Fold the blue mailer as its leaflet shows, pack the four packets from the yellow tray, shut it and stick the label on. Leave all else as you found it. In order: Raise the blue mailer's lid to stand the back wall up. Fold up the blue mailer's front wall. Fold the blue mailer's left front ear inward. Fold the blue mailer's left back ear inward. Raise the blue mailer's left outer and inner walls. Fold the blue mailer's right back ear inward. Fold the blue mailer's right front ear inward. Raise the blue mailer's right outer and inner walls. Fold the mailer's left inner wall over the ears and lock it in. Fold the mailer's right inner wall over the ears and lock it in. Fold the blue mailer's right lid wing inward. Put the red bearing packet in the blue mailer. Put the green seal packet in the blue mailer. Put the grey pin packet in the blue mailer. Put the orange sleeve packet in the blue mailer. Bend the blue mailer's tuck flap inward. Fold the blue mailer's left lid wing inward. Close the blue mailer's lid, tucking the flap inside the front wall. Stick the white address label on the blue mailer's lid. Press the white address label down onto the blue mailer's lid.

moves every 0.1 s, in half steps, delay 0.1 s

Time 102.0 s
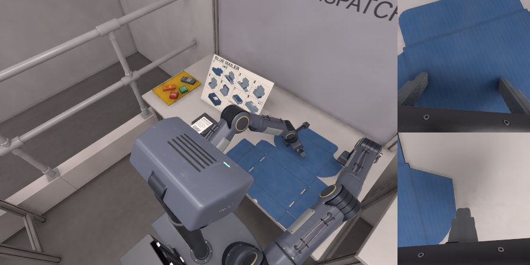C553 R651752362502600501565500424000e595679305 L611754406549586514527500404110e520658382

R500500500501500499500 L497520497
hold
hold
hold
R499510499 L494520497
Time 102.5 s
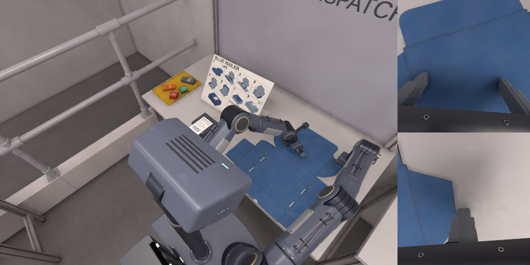C553 R651753362503600502565500424000e595682306 L611755406549586514527500404110e521659382

R497520500
R494520503 L493520496
R493512507
R492504509 L496520493
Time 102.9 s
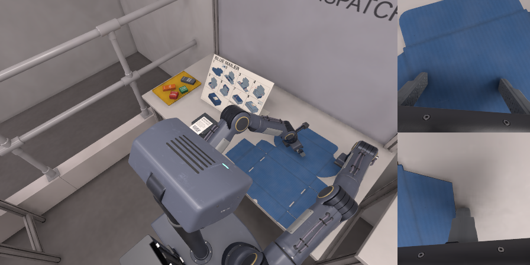C553 R651756363503600502565500424000e596683307 L611754406550586514527500404110e520659382

R489504511 L497520492
R489504511 L500520489
R487502513 L501520487
R487494513
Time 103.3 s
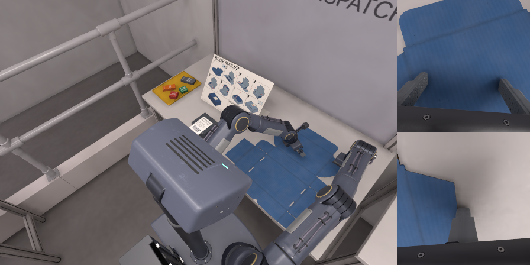C553 R651756363503600501565499424000e595683307 L611755406549586514527500404110e521659382

R486484514504498501500
R485472516510498504500 L500520489
R482466519516498507500
R479466522520498508500
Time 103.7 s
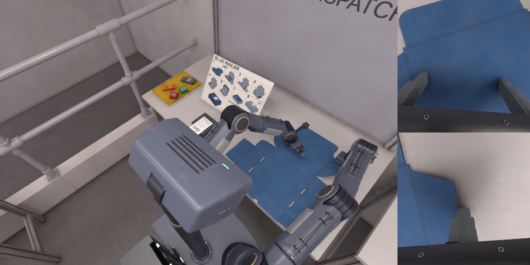C553 R650753364503600503565500424000e595681307 L611755406549586514527500404110e521659382

R476468524523498508500 L498520490
R474474530521498510500
R471480533521496510500 L497520492
R469492537524496510500 L496520493
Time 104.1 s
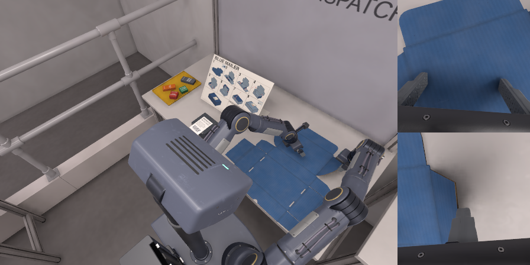C553 R648746366499599515565513425000e596674302 L611755406549586514527500404110e521659382

R469504537528496511500 L494520494
R476512530520496508500
R493504507510498504500
R510506487509498503500
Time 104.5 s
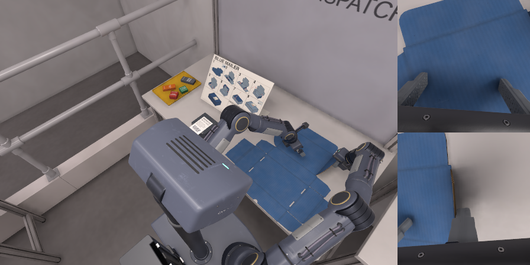C553 R644747372493595529566526429000e598672298 L611755407550586514527500404110e520659382

R525514469511498503500 L493520496
R535514456511498503500
R532506456509498503500
R519502471
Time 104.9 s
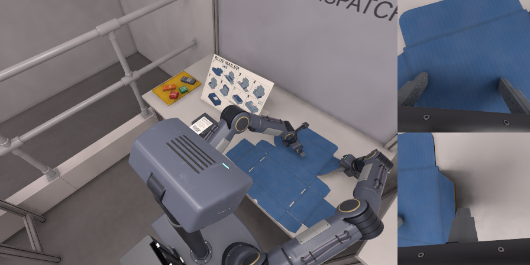C553 R648749367491593535566532432000e602673292 L611754407550586514527500404110e520659382

R507500487
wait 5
R497498500
hold
hold
hold
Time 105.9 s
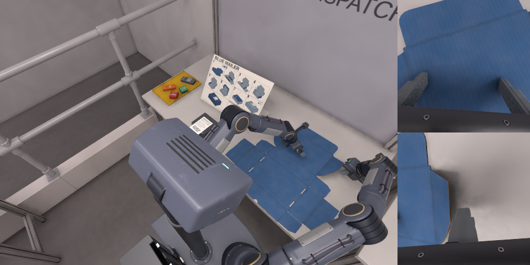C553 R651749363490593536566533433000e603673289 L611754407550586514527500404110e520659382

R496492504510504510540 L490496490499502501500
R494484509521508518540 L481474482500504500500
R494480509526510522540 L458468460501508490500
R492480509526510522540 L435476437504512479500
